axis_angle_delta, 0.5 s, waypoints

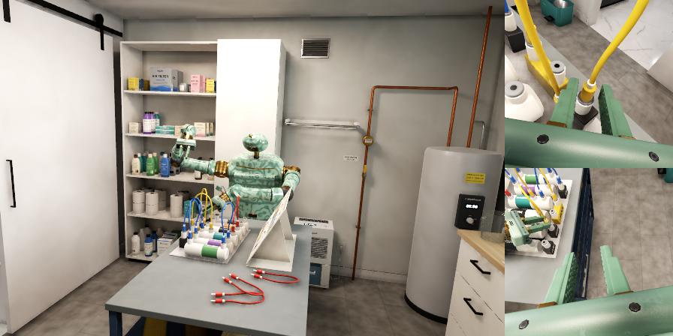R 434 -381 364, 73 13 -67, 24 -97 8, 28. L 645 -175 104, 55 -69 -47, -79 -62 -1, 25. Base. Camera 2196 382 642, -97 -19 -17, -20 98 4

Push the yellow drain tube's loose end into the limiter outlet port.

right position: 0.0 0.0 0.0
left position: -0.6 1.5 0.5; rotation: -0.22 0.97 -0.12 2.1
base: 0.0 0.0 0.0
